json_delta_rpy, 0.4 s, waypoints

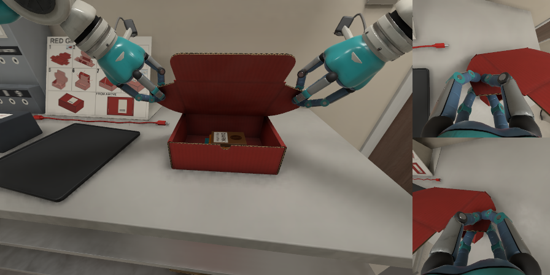R 519 -157 950, 48 44 -76, -44 -63 -64, 1, tips 0 -6 122, 8 0 123, 0 8 123, -9 0 123. L 516 151 949, 48 -43 -76, 45 -63 64, 1, tips 0 9 121, 11 0 121, 0 -6 123, -6 0 123. Base. Head 6 32. Camera 166 9 1056, 85 8 -52, 10 -100 0

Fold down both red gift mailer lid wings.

{"right": {"position": {"x": 24.9, "y": 3.6, "z": 20.3}, "rotation": {"roll": -6.9, "pitch": 19.0, "yaw": -22.0}, "grip": 0.00, "thumb": {"thumb_x": 0.0, "thumb_y": 12.0, "thumb_z": -7.6}, "index": {"index_x": -20.3, "index_y": 0.0, "index_z": -13.2}, "middle": {"middle_x": 2.0, "middle_y": -20.1, "middle_z": -13.0}, "ring": {"ring_x": 17.8, "ring_y": 0.0, "ring_z": -11.6}}, "left": {"position": {"x": 25.1, "y": -4.6, "z": 22.4}, "rotation": {"roll": 6.9, "pitch": 18.5, "yaw": 22.4}, "grip": 0.00, "thumb": {"thumb_x": 0.0, "thumb_y": -3.0, "thumb_z": -2.0}, "index": {"index_x": -10.9, "index_y": -1.0, "index_z": -5.9}, "middle": {"middle_x": 0.0, "middle_y": 18.1, "middle_z": -12.0}, "ring": {"ring_x": 18.0, "ring_y": -1.0, "ring_z": -12.0}}, "base": {"forward": 0.1, "left": 0.0, "turn_left": 0.0}}
